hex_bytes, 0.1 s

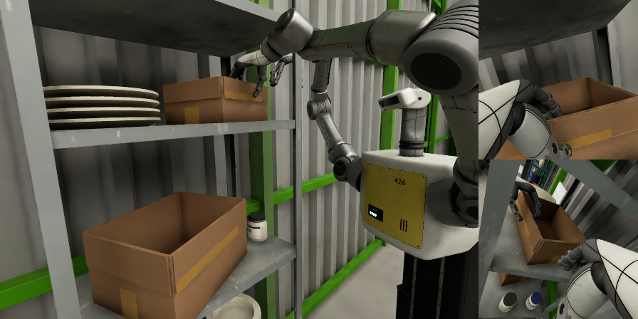R 210 -145 1022, -6 99 -8, -96 -8 -26, 104, tips 9 -10 133, 25 112 135, 7 113 135, -11 113 131. L 33 -98 799, -12 81 57, 83 40 -39, 38, tips 14 -24 134, 25 -78 135, 7 -78 135, -11 -78 131. Camera 479, -1 16 99, 100 4 0

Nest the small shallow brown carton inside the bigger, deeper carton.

800800800800800800000800800800800800800800800800800800800800800800800800800A648077E880080281B800800821800800813800
